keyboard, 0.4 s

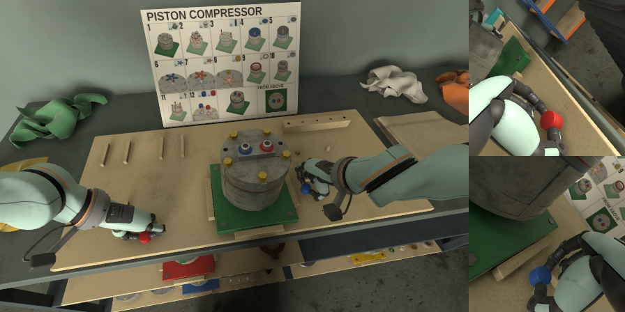R 166 427 250, 0 100 0, -40 0 92, 8, tips 14 24 90, 16 52 92, 5 37 53. L -176 446 148, 0 100 0, -99 0 -16, 8, tips 14 -24 91, 15 -52 92, 5 -37 53. Base. Head -1 37. Camera 460, 0 78 63, 100 0 0

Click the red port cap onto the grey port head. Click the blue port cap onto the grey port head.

R> a20 r84 e4 x8 L> x8
